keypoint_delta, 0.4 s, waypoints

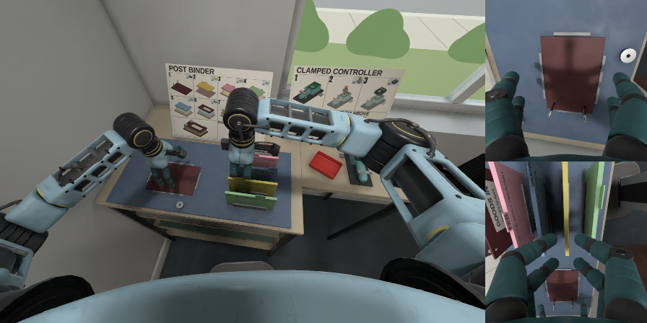R 1 468 279, 1 100 -1, -16 0 -99, 20, tips 19 -18 131, 19 18 131, -19 18 131, -19 -18 131. L -244 540 328, 5 99 15, -14 16 -98, 112, tips 19 66 131, 19 -66 131, -19 -66 131, -19 66 131. Base. Camera 650, 0 84 54, 100 0 0

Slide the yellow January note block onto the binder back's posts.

R496559500499500507499501498t500500500i500500500m500500500r500500500 L509504518490487469491521472t500500500r500500500 B500500500
